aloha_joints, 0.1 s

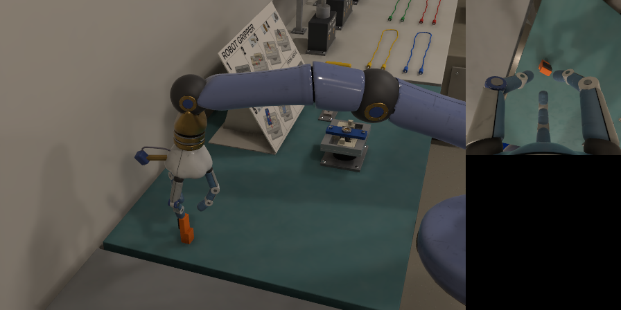R joints -24 60 -14 36 12 79 110, 681 225 98, 10 3 -99, -7 -100 -3, 38, tips 0 -27 147, 23 13 146, -24 14 146. Torso joints 526. Camera 235 1071 817, 32 -78 -54, -94 -35 -4
[-0.426, 1.048, -0.244, 0.634, 0.209, 1.371, 1.923, 0.27, 0.000, -0.027, 0.147, 0.023, 0.013, 0.146, -0.024, 0.014, 0.146, 0.526]

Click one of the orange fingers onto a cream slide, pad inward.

[-0.422, 1.077, -0.241, 0.606, 0.209, 1.357, 1.913, 0.27, 0.000, -0.027, 0.147, 0.023, 0.014, 0.147, -0.023, 0.013, 0.147, 0.526]
